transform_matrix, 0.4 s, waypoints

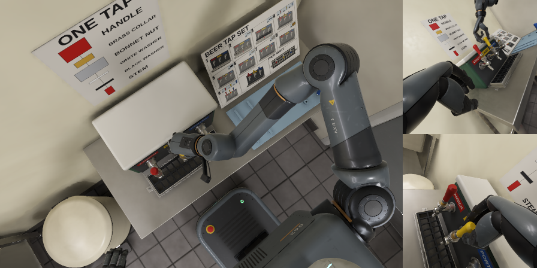R 468 -3 1057, 0 0 -100, 84 54 0, 16, tips 15 28 123, 25 61 125, 6 60 124, -13 40 64. L 330 370 977, 37 -39 -84, -60 59 -53, 22, tips 17 -27 123, 25 -66 124, 6 -66 125, -14 -66 121. Base. Camera 316 44 2107, 15 -13 -98, -65 -76 0
right matrix: -0.540 0.841 0.002 0.468 0.841 0.540 0.003 -0.003 0.002 0.003 -1.000 1.057; gripper: 0.016; thumb: 0.015 0.028 0.123; index: 0.025 0.061 0.125; middle: 0.006 0.060 0.124; ring: -0.013 0.040 0.064
left matrix: -0.705 -0.605 0.370 0.330 -0.709 0.590 -0.386 0.370 0.015 -0.535 -0.845 0.977; gripper: 0.022; thumb: 0.017 -0.027 0.123; index: 0.025 -0.066 0.124; middle: 0.006 -0.066 0.125; ring: -0.014 -0.066 0.121
base: 0.000 0.000 0.000

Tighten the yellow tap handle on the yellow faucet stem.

right matrix: 0.332 0.943 0.008 0.469 0.943 -0.332 0.003 -0.002 0.005 0.006 -1.000 1.057; gripper: 0.001; thumb: 0.019 0.040 0.120; index: 0.024 0.052 0.122; middle: 0.006 0.053 0.122; ring: -0.013 0.040 0.059
left matrix: -0.705 -0.605 0.370 0.330 -0.709 0.589 -0.387 0.371 0.016 -0.535 -0.844 0.976
